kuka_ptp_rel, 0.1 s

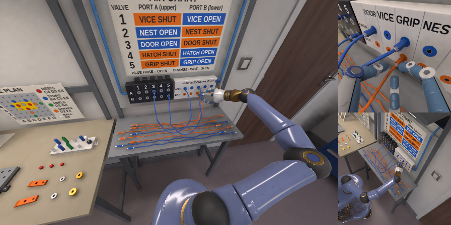R joints -93 -69 -86 88 -19 45 65, 614 -191 208, 72 57 -39, 37 -79 -48, 23, tips 0 -22 145, 15 9 147, -17 10 146. Torso joints 424. Base. Head -10 41. Camera 24 136 617, 74 -13 -66, -18 -98 0

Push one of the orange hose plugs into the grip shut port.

PTP_REL {A1 2.45, A2 0.17, A3 1.18, A4 -0.13, A5 0.79, A6 2.36, A7 -0.58}
GRIP(24.2)
